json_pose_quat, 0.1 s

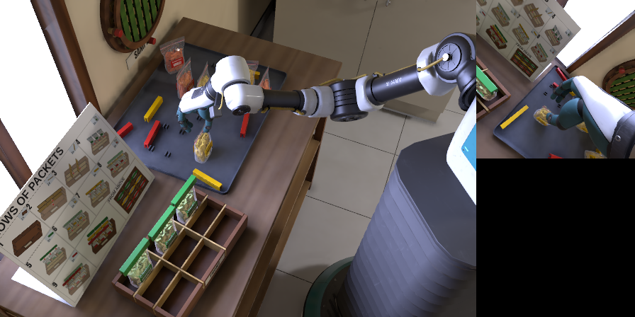R 520 -452 991, -3 4 -100, 86 -50 -5, 31, tips 15 24 124, 24 70 126, 6 70 125, -10 40 66, -21 39 59. Base. Camera 677 389 2044, -18 -55 -82, -95 30 0
{"arm": {"position": [0.520, -0.452, 0.991], "rotation": [0.028, -0.867, -0.498, 0.004], "gripper": 0.031, "thumb": [0.015, 0.024, 0.124], "index": [0.024, 0.070, 0.126], "middle": [0.006, 0.070, 0.125], "ring": [-0.010, 0.040, 0.066], "little": [-0.021, 0.039, 0.059]}, "base": [0.000, 0.000, 0.000]}

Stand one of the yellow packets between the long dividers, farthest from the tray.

{"arm": {"position": [0.500, -0.488, 0.979], "rotation": [0.019, -0.862, -0.506, 0.008], "thumb": [0.016, 0.023, 0.125], "index": [0.024, 0.069, 0.126]}}
